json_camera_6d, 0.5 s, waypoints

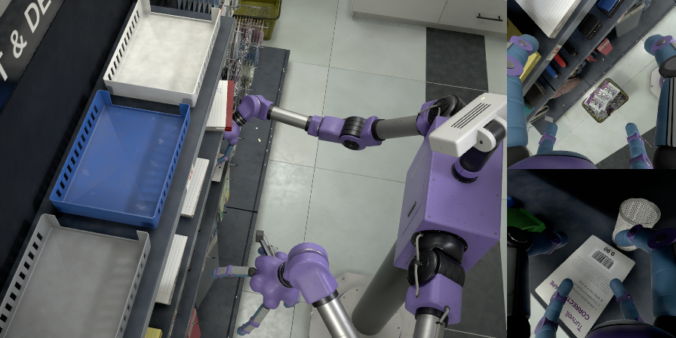R -203 -71 2056, -76 62 20, -4 -35 94, 100, tips 0 -60 179, 60 0 179, 0 59 179, -59 0 179. L -1 305 1345, -44 36 82, 24 -84 49, 194, tips 0 107 179, 107 0 179, 0 -107 179, -107 0 179. Camera 1797, 3 -54 -84
{"right": {"position": [-0.203, -0.071, 2.056], "rotation": [-0.648, -0.703, -0.294, -0.043, -0.351, 0.935], "gripper": 0.100, "thumb": [0.000, -0.060, 0.179], "index": [0.060, 0.000, 0.179], "middle": [0.000, 0.059, 0.179], "ring": [-0.059, 0.000, 0.179]}, "left": {"position": [-0.001, 0.305, 1.345], "rotation": [-0.866, -0.414, -0.281, 0.240, -0.836, 0.494], "gripper": 0.194, "thumb": [0.000, 0.107, 0.179], "index": [0.107, 0.000, 0.179], "middle": [0.000, -0.107, 0.179], "ring": [-0.107, 0.000, 0.179]}}

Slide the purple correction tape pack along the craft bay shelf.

{"right": {"position": [-0.244, -0.042, 2.065], "rotation": [-0.673, -0.682, -0.286, -0.020, -0.369, 0.929], "gripper": 0.100, "thumb": [0.000, -0.060, 0.179], "index": [0.059, 0.000, 0.179], "middle": [0.000, 0.059, 0.179], "ring": [-0.059, 0.000, 0.179]}, "left": {"position": [-0.028, 0.293, 1.428], "rotation": [-0.848, -0.474, -0.238, 0.387, -0.860, 0.333], "gripper": 0.157, "thumb": [0.000, 0.091, 0.179], "index": [0.084, 0.000, 0.179], "middle": [0.000, -0.084, 0.179], "ring": [-0.084, 0.000, 0.179]}}
